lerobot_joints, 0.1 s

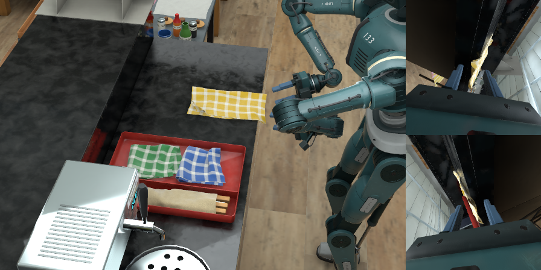R joints 79 18 -146 129 -26 -102 45, 372 -67 9, 92 30 -26, -27 0 -96, 49. L joints 79 19 -147 129 -28 -100 45, 371 71 5, 91 -32 -27, 28 -1 96, 47. Torso joints 490. Base. Camera 407 1663 1359, 10 -74 -67, -99 -14 1
{"right_j1.pos": 79.1, "right_j2.pos": 17.6, "right_j3.pos": -146.4, "right_j4.pos": 128.5, "right_j5.pos": -26.5, "right_j6.pos": -101.8, "right_j7.pos": 44.6, "right_grip.pos": 45, "left_j1.pos": 79.0, "left_j2.pos": 19.1, "left_j3.pos": -147.1, "left_j4.pos": 128.7, "left_j5.pos": -28.2, "left_j6.pos": -100.1, "left_j7.pos": 44.5, "left_grip.pos": 43, "t1.pos": 489.8, "forward.pos": 0.0, "left.pos": 0.0, "turn_left.pos": 0.0}

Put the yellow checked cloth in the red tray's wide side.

{"right_j1.pos": 78.5, "right_j2.pos": 19.2, "right_j3.pos": -144.5, "right_j4.pos": 127.7, "right_j5.pos": -27.0, "right_j6.pos": -99.6, "right_j7.pos": 43.0, "right_grip.pos": 42, "left_j1.pos": 78.2, "left_j2.pos": 20.5, "left_j3.pos": -145.3, "left_j4.pos": 127.8, "left_j5.pos": -28.7, "left_j6.pos": -98.1, "left_j7.pos": 43.1, "left_grip.pos": 43, "t1.pos": 489.9, "forward.pos": 0.0, "left.pos": 0.0, "turn_left.pos": 0.0}
